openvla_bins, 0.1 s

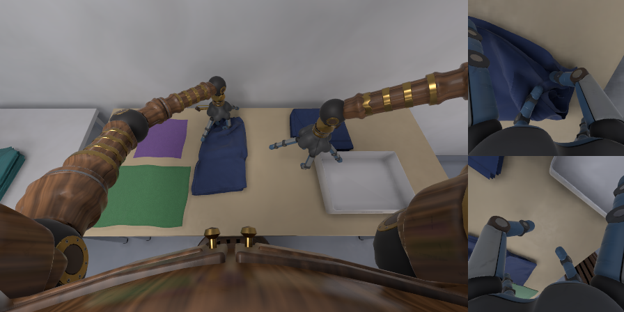R 310 -3 836, 0 47 88, -22 86 -46, 70, tips 0 -45 179, 146 0 158, 0 45 179, -146 0 157. L -75 -178 1084, 0 47 88, -76 -57 31, 28, tips 0 24 179, 144 0 160, 0 -23 179, -146 0 157. Base. Camera 1705, 0 -46 -89

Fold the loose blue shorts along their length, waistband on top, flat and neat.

128 128 128 128 128 128 92 128 128 128 128 128 128 128 128 128 128 128 128 128 128 128 128 128 128 36 128 128 128 128 128 128 128 128 128 128 128 128 128 128 128
